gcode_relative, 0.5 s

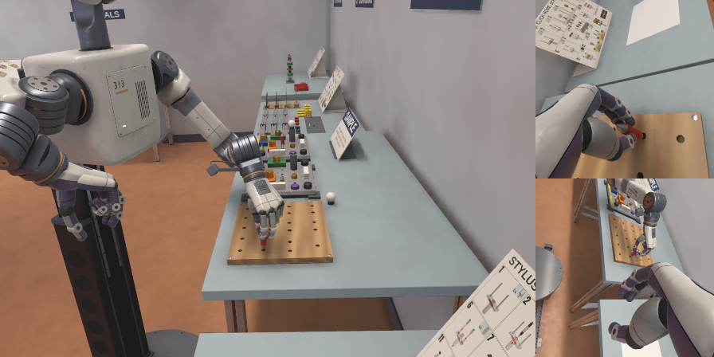R 295 -381 255, 0 1 -100, 26 97 0, 39, tips 15 20 124, 24 74 126, 6 74 125, -10 40 66, -22 39 59. L 466 -16 52, 0 0 -100, -73 68 0, 8, tips 15 -35 124, 24 -59 125, 6 -58 125, -10 -40 58, -22 -41 53. Base. Camera 792 -872 589, -31 87 -39, 95 31 -5

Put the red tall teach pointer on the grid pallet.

T2 G91 G1 X-12.0 Y61.5 Z31.8 A0.1 B-0.8 C18.1 S0.0
T2 M100 (thumb) 0.4 -1.8 -0.3
T2 M100 (index) 0.0 1.2 -0.2
T2 M100 (middle) 0.1 1.1 -1.0
T2 M100 (ring) 0.1 -1.8 -1.6
T2 M100 (little) -0.2 -0.7 -1.0
